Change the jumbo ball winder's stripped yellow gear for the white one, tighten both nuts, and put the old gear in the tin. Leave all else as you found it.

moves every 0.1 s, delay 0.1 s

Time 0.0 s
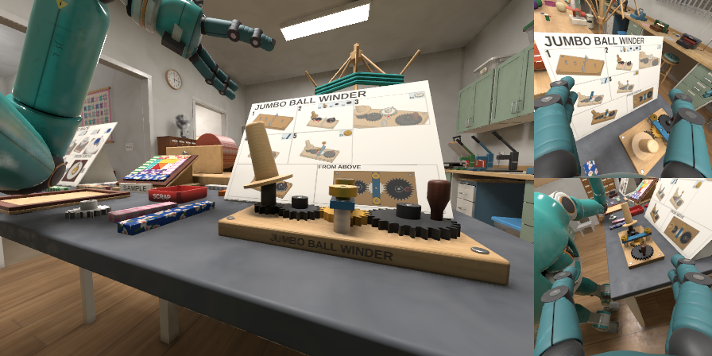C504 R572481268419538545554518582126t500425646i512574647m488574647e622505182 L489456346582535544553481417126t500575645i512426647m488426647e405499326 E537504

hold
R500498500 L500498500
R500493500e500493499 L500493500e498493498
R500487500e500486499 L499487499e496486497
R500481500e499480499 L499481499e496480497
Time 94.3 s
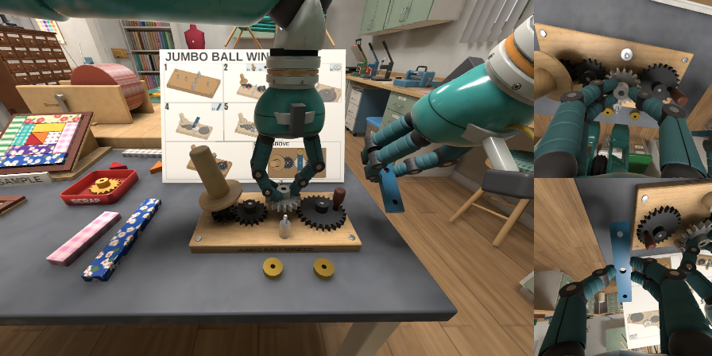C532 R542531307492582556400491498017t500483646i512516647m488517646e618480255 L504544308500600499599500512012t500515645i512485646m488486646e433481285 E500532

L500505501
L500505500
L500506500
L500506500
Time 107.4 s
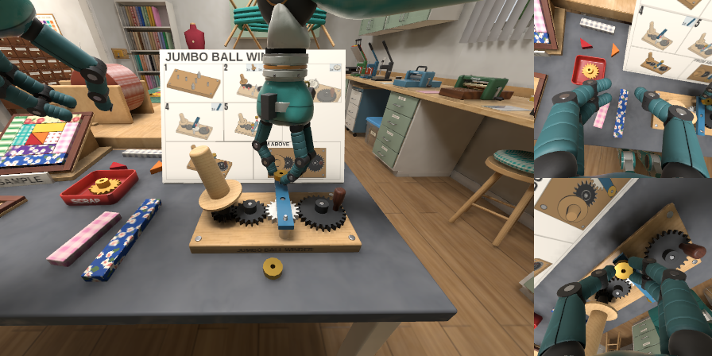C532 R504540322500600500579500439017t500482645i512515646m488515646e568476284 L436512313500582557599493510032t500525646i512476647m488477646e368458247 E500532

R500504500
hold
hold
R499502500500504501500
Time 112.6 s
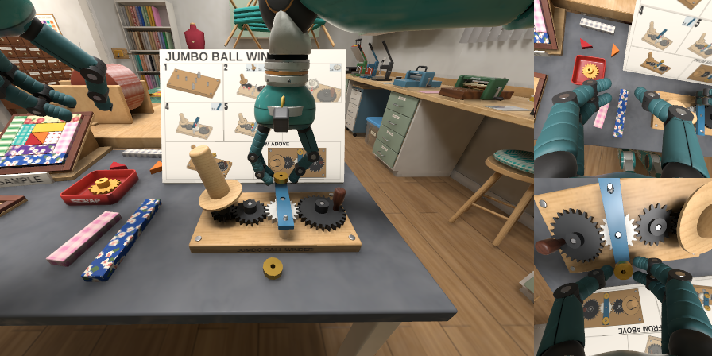C532 R505542321500600500400500499027t500478645i512522647m488522646e568482283 L436512313500582557599493510032t500525646i512476647m488477646e368458247 E500532

R500500501500441500500
R500500501500441500500
R500500500500440500500
R499500500500440500500
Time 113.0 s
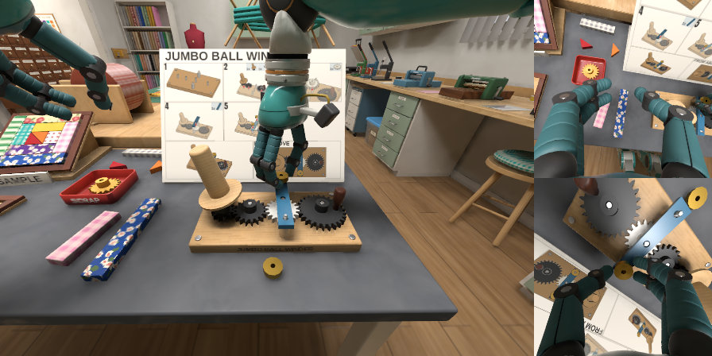C532 R505542322500600500437500422027t500478645i512522647m488522646e569479284 L436512313500582557599493510032t500525646i512476647m488477646e368458248 E500532

R499500500500440500500
R499500500500440500500e499494501
R499500500500440500500t500503500i500496500m500497500
R499500500500440500500t500504500i500495500m500496500
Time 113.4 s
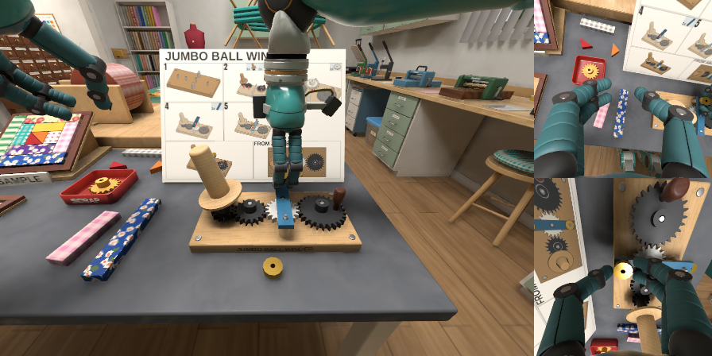C532 R505541322500600500521500402027t500478645i512522647m488522646e568477284 L436512313500582557599493510032t500525646i512476647m488477646e368458248 E500532

R499500499500445500500
R500500499500465500500t500504500i500495500m500496500
R500500500500486500500t500499500i500495500m500496500
Rt500500501i500499500m500501500
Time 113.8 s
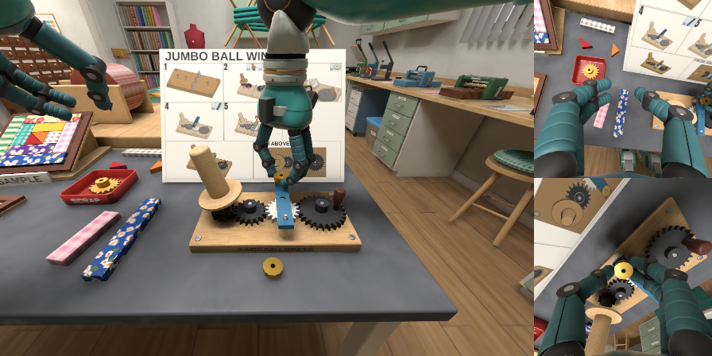C532 R504541322500600501575500434020t500480645i512517647m488517646e568476284 L436512313500582557599493510032t500525646i512476647m488477646e368458247 E500532

Rt500504499i500498499m500498500
R500500500500504500500t500510497i500495498m500496499
R500500500500525500500t500512495i500492497m500493497
R501500500500547500500m500493497e501500500
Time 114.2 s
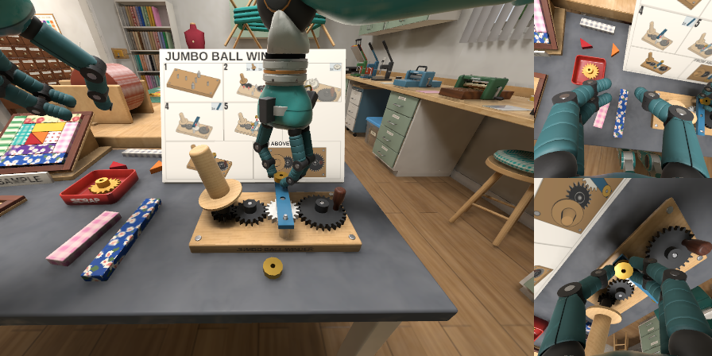C532 R504541322500600500571500430018t500481645i512516647m488517646e568476284 L436512313500582557599493510032t500525646i512476647m488477646e368458248 E500532

R501500500500558500500t500511496i500491497m500492498
R501500500500560500500m500493498
R501500499500561500500
R501500499500561500500e501502499
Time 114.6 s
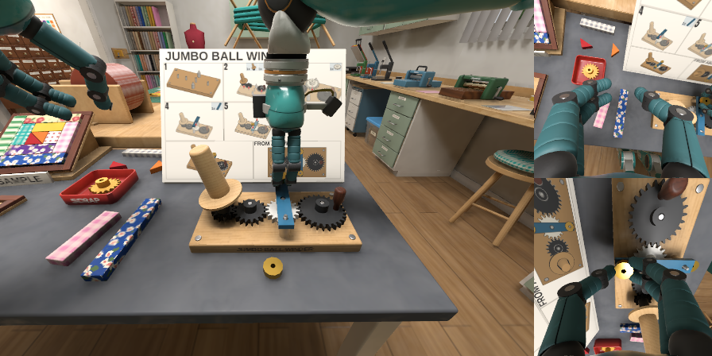C532 R505542322500600500495500400017t500482645i512515646m488515646e568477284 L436512313500582557599493510032t500525646i512476647m488477646e368458248 E500532

R501500499500561500500
R501500499500561500500
R501500499500560500500
R501500499500560500500
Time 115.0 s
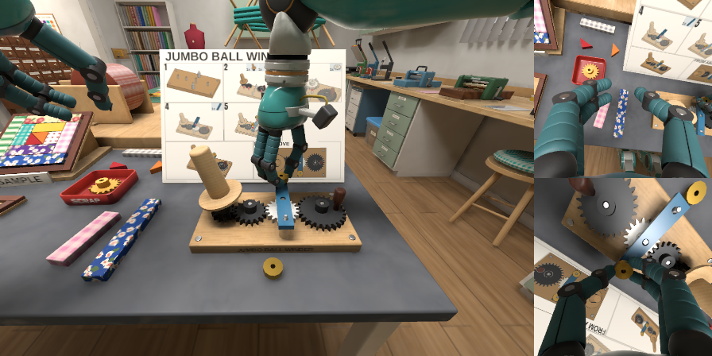C532 R505542322500600501419500441017t500482645i512515646m488515646e568479283 L436512313500582557599493510032t500525646i512476647m488477646e368458247 E500532

R500500498499561500500e500503499
R500499498499561500500
R500499498500560500500
R500500498500560500500
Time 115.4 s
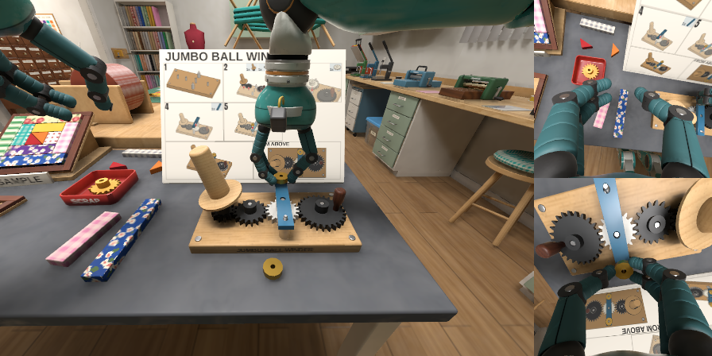C532 R505542321500600500404500526016t500482645i512515646m488516646e568481283 L436512313500582557599493510032t500525646i512476647m488477646e368458247 E500532

R499500498500560500500e500505499
R499499499500561500500
R499499499500561500500
R498499499500560500500
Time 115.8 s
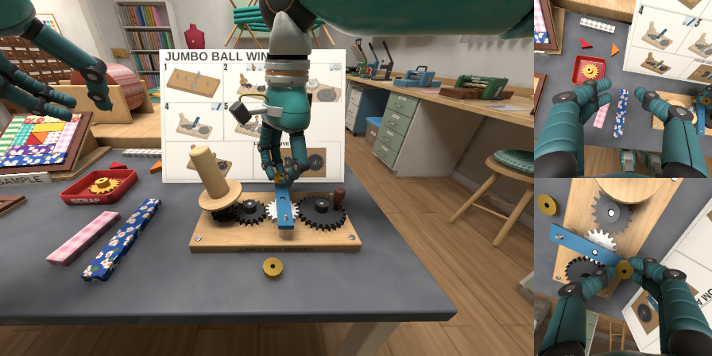C532 R505542321500600501460499592016t500482645i512516647m488516646e568484282 L436512313500582557599493510032t500525646i512476647m488477646e368458247 E500532

R498499499500560500500e498505499
R498499500500560500500
R499499500500560500500
R499499500500561500500
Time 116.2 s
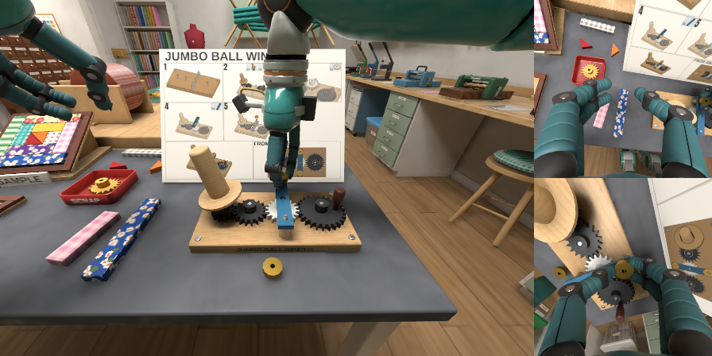C532 R505542321500600500545499589016t500483645i512516647m488516646e567487282 L436512313500582557599494510032t500525646i512476647m488477646e368458247 E500532

R499499500500561500500e498507498
R499499501500560500500t500507497i500493498m500494498
R499499501500560500500t500503499i500498499m500498499
R500499501500556500500t500499500i500501500m500501500
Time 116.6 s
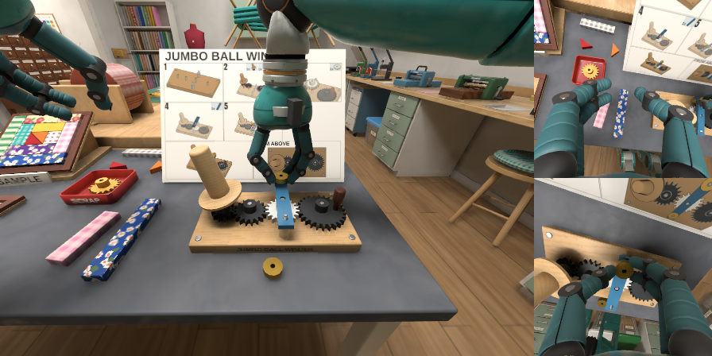C532 R504542321500600500598500521017t500482645i512516647m488516646e566490281 L436512313500582557599493510032t500525646i512476647m488477646e368458247 E500532

R499499500500536500500t500498500i500502500m500502500
R500499500500514500500t500497500i500503500m500503500
Rt500497500i500503500m500503500
hold
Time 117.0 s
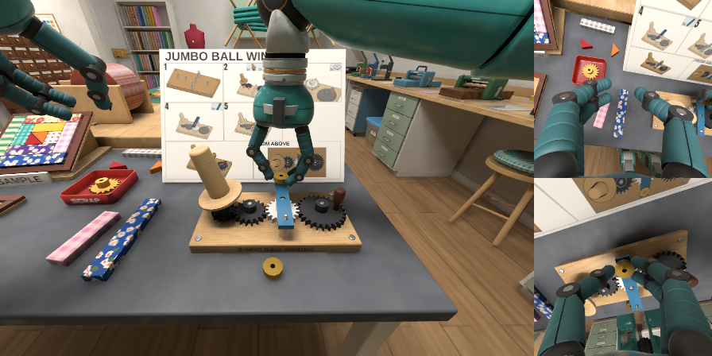C532 R504542322500600500597500477023t500480645i512519647m488519646e565493280 L436512313500582557599493510032t500525646i512476647m488477646e368458247 E500532

R500500499500495500500
R500500499500475500500i500502500e503493502
R500500500500453500500m500501500
R500500500500442500500
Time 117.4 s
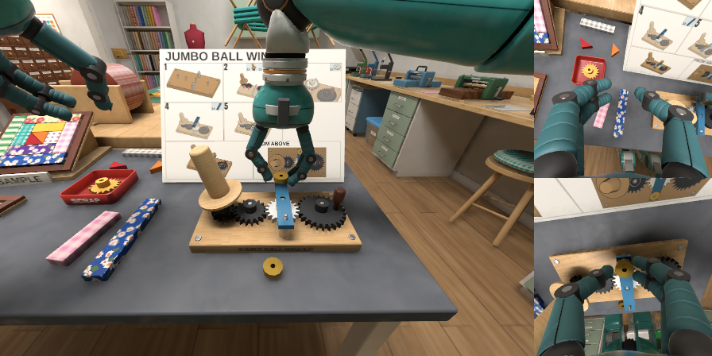C532 R504541321500600500600500502026t500478645i512521647m488521647e566492280 L436512313500582557599493510032t500525646i512476647m488477646e368458247 E500532

R500501499500440500500t500499500
R501500499500440500500
R501500499500440500500e505489502
R501500500500440501500
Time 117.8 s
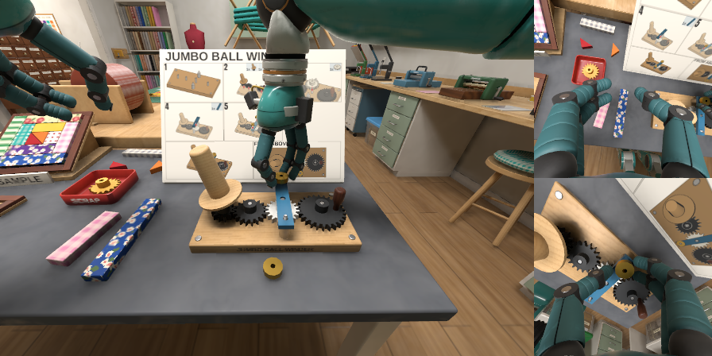C532 R504542321500600500562500579028t500477645i512522647m488522647e567489281 L436512313500582557599493510032t500525646i512476647m488477646e368458247 E500532

R501500500500440501500
R501501500500439500500
R501500500500440500500
R500499500500440500500
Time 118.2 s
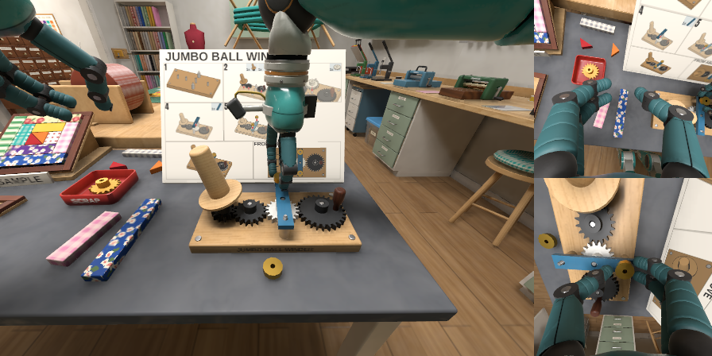C532 R505542321500600500477500597028t500477645i512522647m488522647e568485282 L436512313500582557599493510032t500525646i512476647m488477646e368458247 E500532

R500500500500440500500
R501500501500440500500e501491502
R501500501500440500500
R500499501500440500500
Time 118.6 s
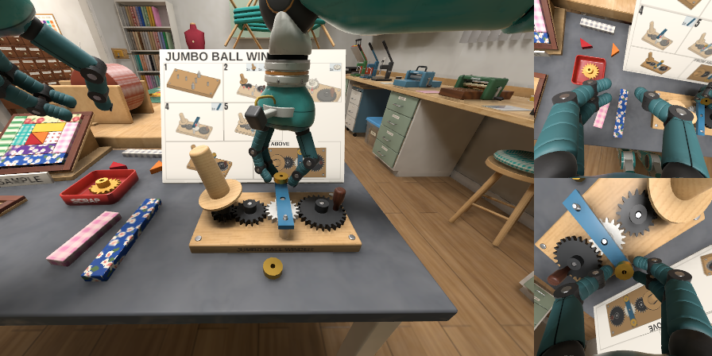C532 R505542321500600501410500544028t500477645i512522647m488522647e568483283 L436512313500582557599493510032t500525646i512476647m488477646e368458247 E500532

R500500500500440500500
R500500501500439500500
R500500501500439500500
R500500501500440500500e500493502
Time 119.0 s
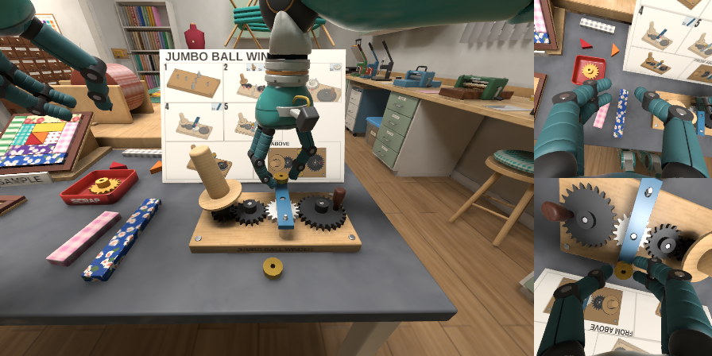C532 R505542321500600500410500457028t500477645i512522647m488522647e568480283 L436512313500582557599493510032t500525646i512476647m488477646e368458247 E500532

R500500500500440500500
R499500500500439500500
R499500500500440500500
R499500500500440500500
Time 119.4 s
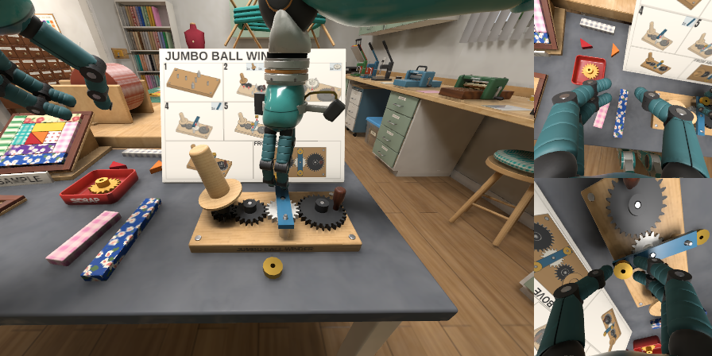C532 R505541322500600500476500403028t500477645i512522647m488522647e568478284 L436512313500582557599493510032t500525646i512476647m488477646e368458248 E500532

R499500500500440500500t500504500i500495499m500496500
R499500500500440500500t500505500i500494499m500495500e499494500
R500500499500443500500i500494500m500495500
R500500500500464500500t500499500i500495500m500495500
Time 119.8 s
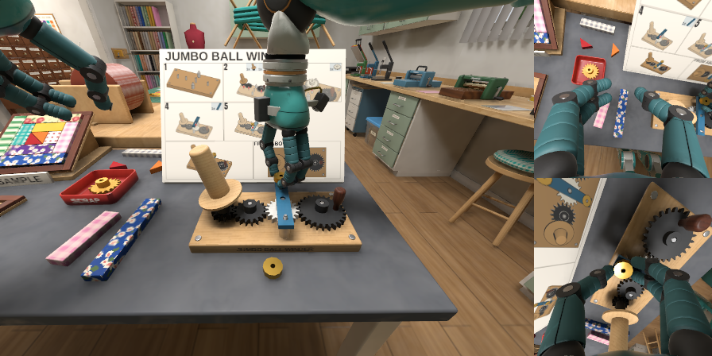C532 R504541322500600501560500420021t500480645i512518646m488518647e568477284 L436512313500582557599493510032t500525646i512476647m488477646e368458247 E500532

R500501499500487500500t500499500i500495500m500499500
Rt500503499i500499499m500499499
Rt500509498i500497499m500497499
R500500500500504500500m500496499
